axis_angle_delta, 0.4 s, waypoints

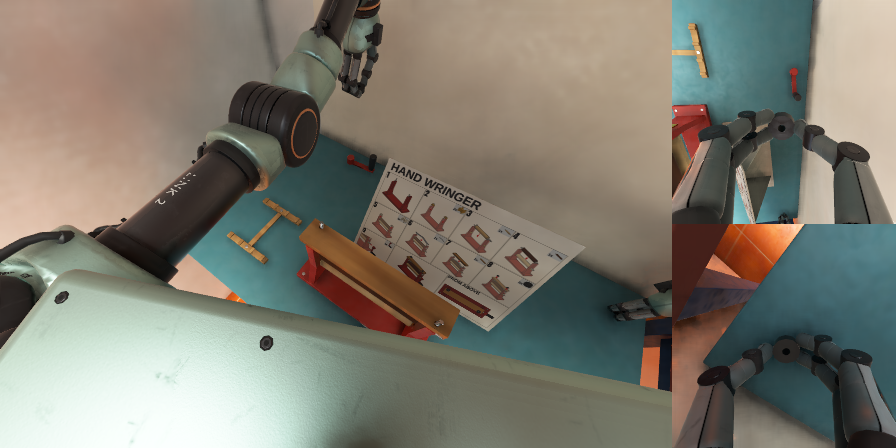R 372 -721 17, 0 0 -100, -35 94 0, 24, tips 0 -20 146, 12 21 146, -12 20 147. L 688 64 350, 10 -2 -100, 88 -46 9, 20, tips 0 18 145, 12 -19 146, -12 -18 146. Base. Camera 119 10 692, 48 9 -87, 19 -98 0

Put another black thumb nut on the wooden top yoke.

right position: 0.0 0.0 0.4; rotation: -0.13 -0.19 0.97 0.5; gripper: 0.7; thumb: 0.0 1.3 -0.5; index: 0.0 -0.8 -0.2; middle: 0.0 -1.0 -0.3
left position: 0.0 0.1 0.0; rotation: -1.00 -0.06 0.05 0.4; gripper: 0.5; thumb: 0.0 -1.8 -0.8; index: 0.0 1.5 -0.6; middle: 0.0 1.4 -0.5
base: 0.0 0.0 0.0
